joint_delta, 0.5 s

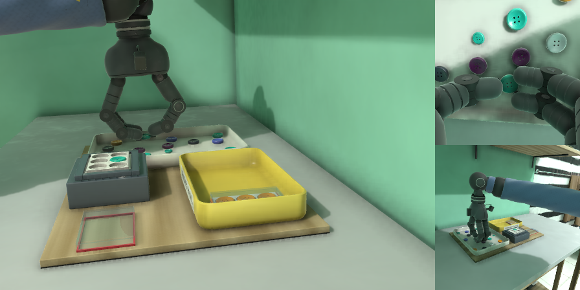R joints 22 -5 6 77 -47 -101 -108, 823 -169 35, 3 -1 -100, -86 50 -3, 10, tips 0 -17 159, 15 15 160, -15 15 160. Torso joints 930. Base. Camera 410 -862 219, 62 74 -25, 76 -65 -4

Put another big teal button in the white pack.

R446465620627479426363490t500503499i500497499m500499500 B500500500
